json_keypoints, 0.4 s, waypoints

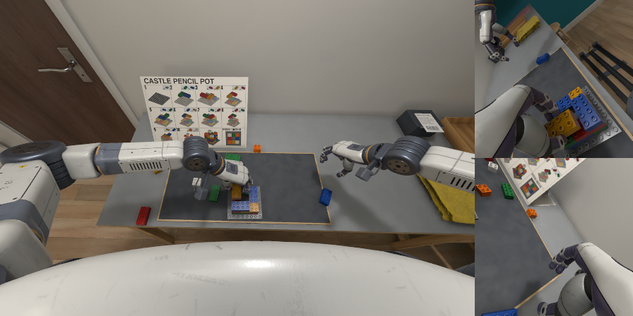R 426 -337 141, 0 0 -100, 87 49 0, 55, tips 14 12 125, 24 81 126, 6 82 125, -10 40 66, -22 39 59. L 366 -4 105, 0 0 -100, 2 100 0, 26, tips 15 -27 125, 23 -67 126, 6 -68 125, -10 -42 56, -22 -42 51. Base. Head -1 58. Camera 119 -2 696, 53 -1 -85, -2 -100 0
{"right": {"points": [426.5, -336.7, 261.4, 393.6, -355.4, 141.6, 458.5, -318.6, 141.3], "thumb": [14.4, 11.8, 124.8], "index": [23.7, 81.3, 125.6], "middle": [6.4, 81.5, 125.4], "ring": [-9.7, 39.8, 65.6], "little": [-21.7, 39.1, 59.3]}, "left": {"points": [366.5, -3.9, 225.3, 366.4, 19.1, 105.3, 365.6, -26.9, 105.3], "thumb": [14.7, -26.6, 124.8], "index": [23.2, -67.5, 125.6], "middle": [6.0, -67.8, 125.2], "ring": [-10.1, -41.9, 56.1], "little": [-22.0, -41.9, 50.9]}, "base": [0.0, 0.0, 0.000], "head": [-0.020, 1.010]}

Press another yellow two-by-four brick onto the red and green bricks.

{"right": {"points": [425.9, -336.3, 261.8, 392.9, -355.0, 141.9, 458.0, -318.2, 141.6], "thumb": [14.5, 11.4, 124.8], "index": [23.7, 81.7, 125.6], "middle": [5.7, 81.4, 125.5], "little": [-21.6, 39.1, 59.5]}, "left": {"points": [366.5, -2.9, 223.5, 366.3, 12.8, 103.6, 365.7, -18.3, 103.5], "thumb": [17.7, -51.4, 117.0], "index": [21.6, -53.6, 121.7], "middle": [5.5, -57.6, 121.7], "ring": [-10.6, -41.4, 56.7], "little": [-21.6, -41.9, 50.8]}, "base": [0.0, 0.1, 0.000]}
